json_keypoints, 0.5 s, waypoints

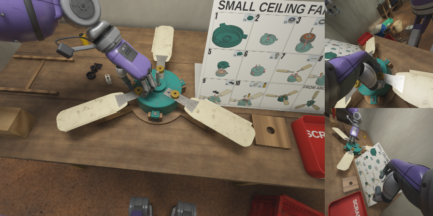R 364 -415 322, 0 0 -100, 74 67 0, 16, tips 17 25 106, 17 69 108, 6 44 74, -10 40 66. L 419 104 95, 0 1 -100, 28 96 1, 29, tips 15 -25 124, 24 -69 125, 6 -69 125, -10 -40 66. Base. Head 6 61. Camera 159 7 468, 48 5 -88, 10 -100 0
{"right": {"points": [363.8, -414.9, 442.5, 350.9, -427.5, 322.5, 377.4, -403.4, 322.5], "thumb": [16.7, 25.3, 106.2], "index": [17.3, 68.7, 107.9], "middle": [6.3, 43.5, 74.1], "ring": [-9.9, 40.5, 66.0]}, "left": {"points": [418.8, 103.2, 214.9, 425.4, 127.7, 95.0, 411.9, 80.4, 94.7], "thumb": [14.5, -24.9, 124.0], "index": [23.9, -69.2, 125.5], "middle": [6.2, -69.0, 124.8], "ring": [-9.8, -39.9, 66.1]}, "base": [0.0, 0.0, 0.000], "head": [0.097, 1.070]}

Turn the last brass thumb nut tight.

{"right": {"points": [363.7, -415.0, 443.1, 350.8, -427.7, 323.1, 377.5, -403.5, 323.1], "thumb": [16.6, 25.3, 106.1], "index": [17.3, 68.6, 107.9], "middle": [6.3, 43.1, 73.6], "ring": [-9.9, 40.5, 66.1]}, "left": {"points": [416.9, 102.8, 215.5, 406.0, 125.7, 95.6, 427.9, 81.2, 95.4], "thumb": [14.6, -24.7, 124.1], "middle": [6.2, -68.7, 124.9], "ring": [-9.8, -40.0, 65.8]}, "base": [-0.2, 0.1, 0.000], "head": [0.098, 1.069]}
